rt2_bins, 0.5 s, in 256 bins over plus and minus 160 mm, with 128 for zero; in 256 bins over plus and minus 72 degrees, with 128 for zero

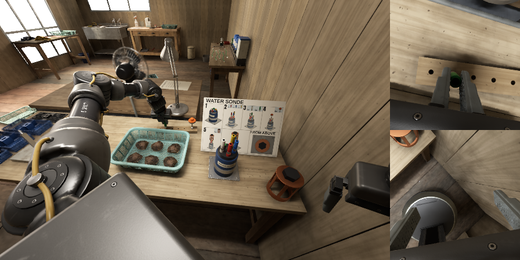R 370 -125 359, 19 -23 -95, 6 -97 25, 110. L 544 666 75, 31 23 -92, 59 -80 0, 14. Head 40 41. Camera 115 55 632, 58 49 -65, 64 -76 0

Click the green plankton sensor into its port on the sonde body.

0 128 128 128 128 128 128 0 128 96 198 128 127 125 254 128 128
